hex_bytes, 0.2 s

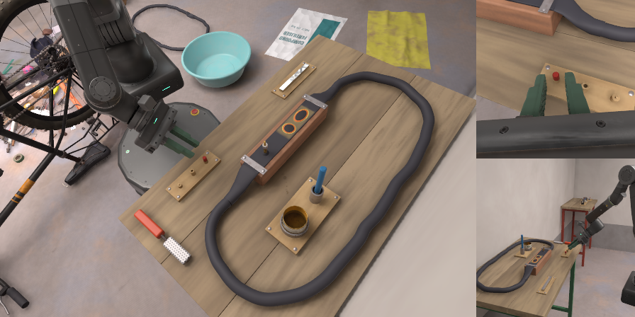R -179 597 410, 73 64 -24, -31 0 -95, 22. Camera 1462, -9 84 53, 99 11 0

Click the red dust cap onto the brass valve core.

7D38058FD8007FF816CCA
